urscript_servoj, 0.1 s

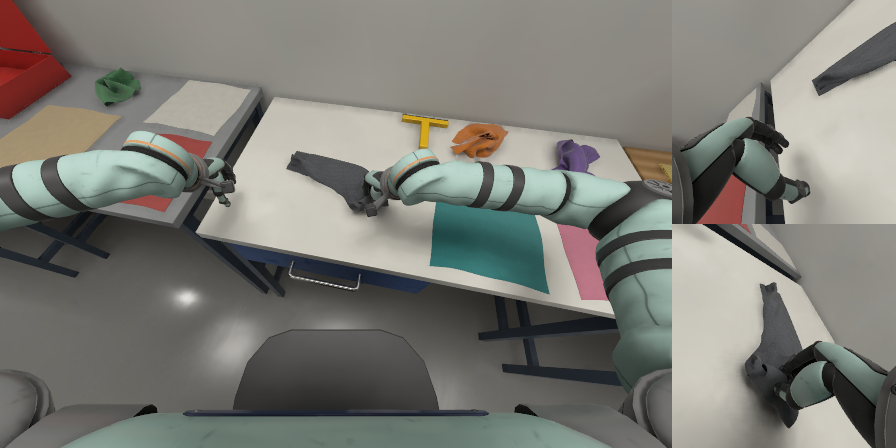R joints 69 53 -67 120 65 -85 90, 485 -87 853, -1 -1 -100, 94 35 -1, 0, tips 12 38 101, 18 49 105, 3 49 105. L joints 62 78 -55 131 74 -91 105, 475 242 903, 0 0 -100, -100 -10 0, 50, tips 13 -8 104, 18 -71 105, 4 -71 105. Torso joints 202. Base. Head 0 50. Camera 159 0 1306, 50 0 -87, 0 -100 0
servoj([1.2053, 0.9228, -1.1616, 2.0983, 1.1416, -1.4900, 1.5747]) # right
rq_move(255) # right
set_thumb([0.012, 0.038, 0.101]) # right
set_index([0.018, 0.049, 0.105]) # right
set_middle([0.003, 0.049, 0.105]) # right
servoj([1.0739, 1.3588, -0.9650, 2.2890, 1.2975, -1.5939, 1.8386]) # left
rq_move(97) # left
set_thumb([0.013, -0.008, 0.104]) # left
set_index([0.018, -0.071, 0.105]) # left
set_middle([0.004, -0.071, 0.105]) # left
set_torso([0.202])
set_base([0.000, 0.000, 0.0000])
set_head([-0.0006, 0.8727])

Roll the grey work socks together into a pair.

servoj([1.3015, 0.8959, -1.1683, 1.9944, 1.3721, -1.5315, 1.4928]) # right
set_thumb([0.018, 0.065, 0.085]) # right
set_index([0.016, 0.026, 0.093]) # right
set_middle([0.004, 0.036, 0.098]) # right
servoj([1.0730, 1.3589, -0.9652, 2.2891, 1.2966, -1.5931, 1.8386]) # left
rq_move(96) # left
set_base([0.000, 0.000, 0.0002])
